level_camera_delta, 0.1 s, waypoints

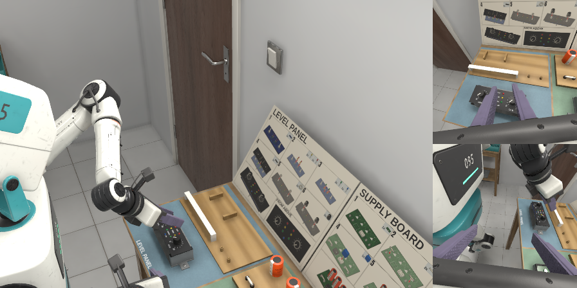R -226 877 704, -30 61 73, 93 0 38, 128. L -137 925 961, 48 74 46, 69 0 -72, 34. Camera 1056, -1 58 82, 100 2 0

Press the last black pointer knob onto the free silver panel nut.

R500499500500500500500 L497480509500500500500
